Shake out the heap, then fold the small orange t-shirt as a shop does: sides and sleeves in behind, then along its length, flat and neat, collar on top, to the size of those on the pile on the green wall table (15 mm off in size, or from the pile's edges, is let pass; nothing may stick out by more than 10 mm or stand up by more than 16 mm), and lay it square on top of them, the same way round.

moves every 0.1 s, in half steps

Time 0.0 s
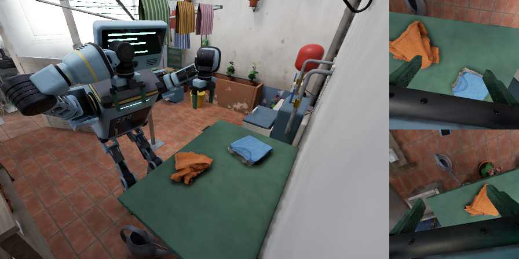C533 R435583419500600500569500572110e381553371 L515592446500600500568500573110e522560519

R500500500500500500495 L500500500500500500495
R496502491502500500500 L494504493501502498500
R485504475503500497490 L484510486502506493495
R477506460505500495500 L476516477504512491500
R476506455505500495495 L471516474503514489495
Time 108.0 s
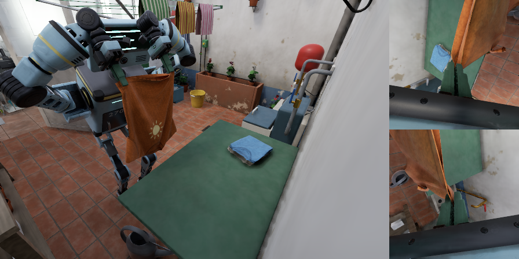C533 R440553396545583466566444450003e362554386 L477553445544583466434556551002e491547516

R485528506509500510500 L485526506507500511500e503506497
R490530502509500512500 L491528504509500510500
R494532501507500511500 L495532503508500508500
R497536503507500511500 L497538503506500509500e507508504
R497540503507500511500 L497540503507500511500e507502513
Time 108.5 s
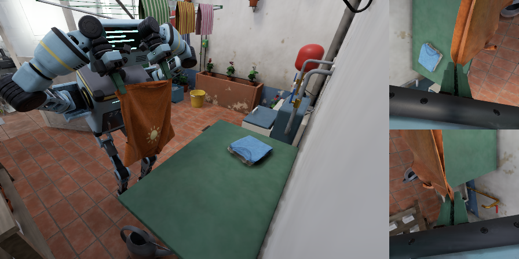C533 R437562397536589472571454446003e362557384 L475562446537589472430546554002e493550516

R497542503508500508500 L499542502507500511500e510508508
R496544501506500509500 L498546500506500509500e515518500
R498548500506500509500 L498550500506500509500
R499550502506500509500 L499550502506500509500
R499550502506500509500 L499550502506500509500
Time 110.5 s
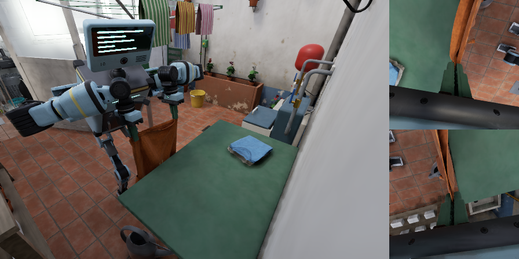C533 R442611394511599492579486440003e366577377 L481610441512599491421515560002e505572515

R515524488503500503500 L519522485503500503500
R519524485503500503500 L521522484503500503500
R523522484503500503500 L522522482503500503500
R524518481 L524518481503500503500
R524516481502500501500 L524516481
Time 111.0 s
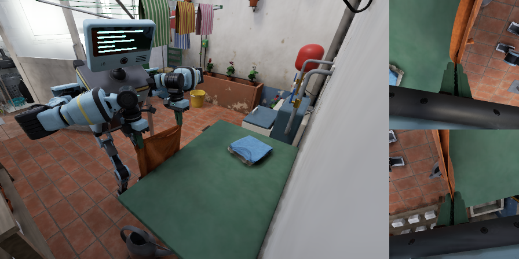C533 R447617390508600494579490440003e370580378 L487616436508599494421510560002e505576512

R524514481502500501500 L524514481500500502500
R524512481501500504500 L522512482501500504500
R522510482 L522510482
R521510484500500502500 L521510484502500501500
R512506491 L512506491
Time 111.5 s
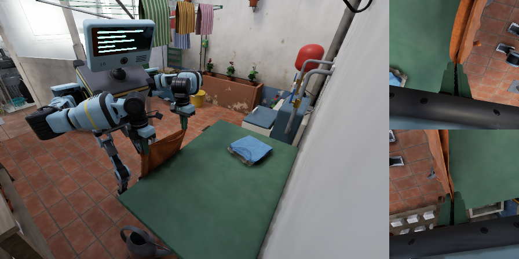C533 R453620385505600496579493440003e376582380 L492619432506600495421508560002e504579509

hold
hold
hold
hold
hold
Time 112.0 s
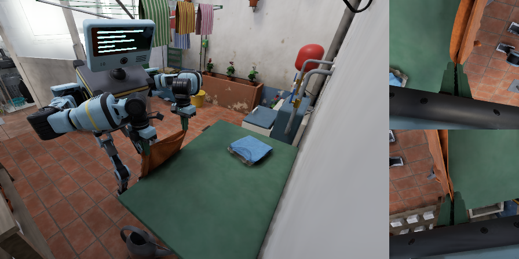C533 R454620385505600496579493440003e377582380 L493620431506600496421508560002e503579508

hold
L499498502
hold
hold
hold
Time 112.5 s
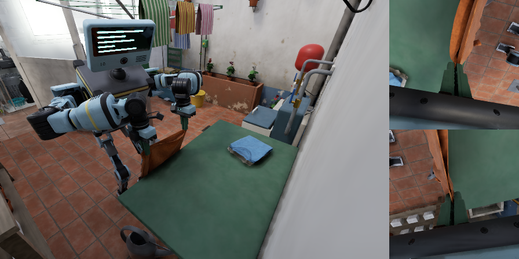C533 R454620385505600496579493440003e377582380 L493619432506600496421508560002e503578508

hold
hold
hold
hold
hold
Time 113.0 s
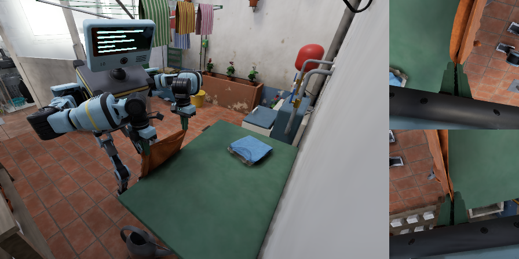C533 R454620385505600496579493440003e377582380 L493619432506600496421508560002e503579508

hold
hold
hold
hold
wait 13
B505500500
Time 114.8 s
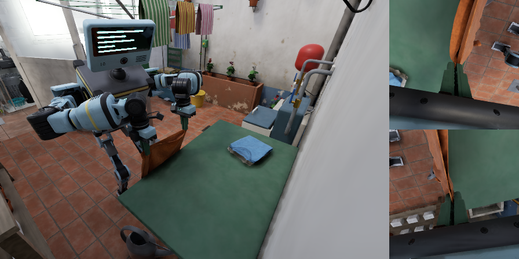C533 R454620385505600496579493440003e377582380 L493619432506600496421508560002e504579508

B516500500
L503502497 B530501500
B544502500
B554502500
B559501500
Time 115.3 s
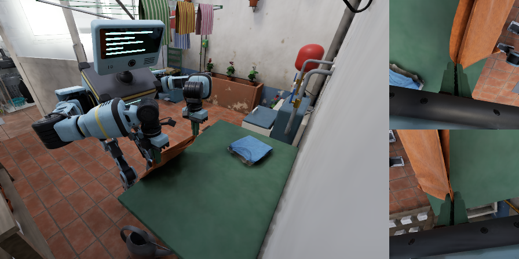C533 R469620371505600496579493440003e390582368 L509619418506600495421508560002e517579497

B561501500
B559502500
B553502500
B544501500
B532501500
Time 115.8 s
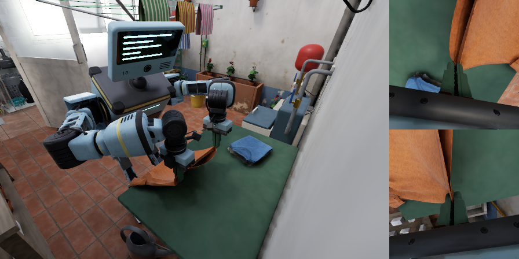C533 R491620351505600496579494440003e412582348 L530620398506600496421507560002e539579477

B518501500
hold
hold
hold
hold
